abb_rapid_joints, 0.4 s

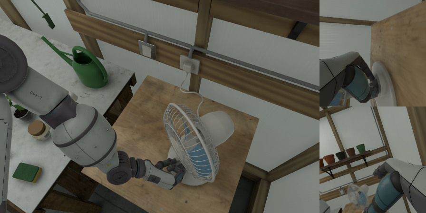R joints 23 132 25 134 68 14 115, 513 -16 506, -11 86 -49, 90 30 33, 119, tips 21 -14 152, 30 130 154, 6 130 155. L joints 2 129 -21 137 -40 -43 84, 583 416 55, 69 40 -60, -50 87 0, 8, tips 22 -38 153, 23 -81 155, 9 -53 89. Torso joints 417. Camera 497 219 895, 10 49 -86, 95 -29 -5
T_ROB_R: MoveAbsJ [22.8,132.0,25.1,134.3,67.7,14.2,115.5], vmax, fine, tool0;
T_ROB_R: g_MoveTo 119.0;
T_ROB_R: Set_thumb [21.3,-13.6,151.9];
T_ROB_R: Set_index [30.0,129.6,153.6];
T_ROB_R: Set_middle [5.7,130.2,154.5];
T_ROB_L: MoveAbsJ [2.5,128.8,-21.4,137.2,-40.4,-42.7,84.2], vmax, fine, tool0;
T_ROB_L: g_MoveTo 8.3;
T_ROB_L: Set_thumb [21.8,-38.4,152.8];
T_ROB_L: Set_index [23.4,-81.1,154.6];
T_ROB_L: Set_middle [9.0,-53.1,89.3];
Set_torso [417.2];

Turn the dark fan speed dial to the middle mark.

T_ROB_R: MoveAbsJ [23.0,132.1,25.0,134.3,67.6,14.3,115.7], vmax, fine, tool0;
T_ROB_L: MoveAbsJ [7.9,124.8,-25.3,134.4,-54.8,-33.6,89.3], vmax, fine, tool0;
T_ROB_L: g_MoveTo 0.0;
T_ROB_L: Set_thumb [23.6,-60.0,146.1];
T_ROB_L: Set_index [26.8,-59.6,147.9];
T_ROB_L: Set_middle [9.0,-53.4,84.0];
